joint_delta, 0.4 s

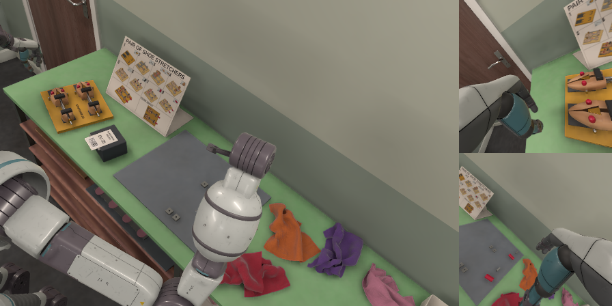R joints 31 67 47 108 75 -111 1, 465 -672 459, 0 0 -100, 100 0 0, 119, tips 21 -14 152, 30 130 154, 6 130 155. L joints 126 72 -121 93 -108 37 -144, 769 525 137, 3 -2 -100, -100 -4 -3, 10, tips 21 -37 154, 23 -79 154, 9 -54 93. Torso joints 482. Base. Camera -210 -835 1303, 64 22 -74, 45 -88 13

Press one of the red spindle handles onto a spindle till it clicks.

L489484513478528525581501t500500500i499500500m500500500 B500500500
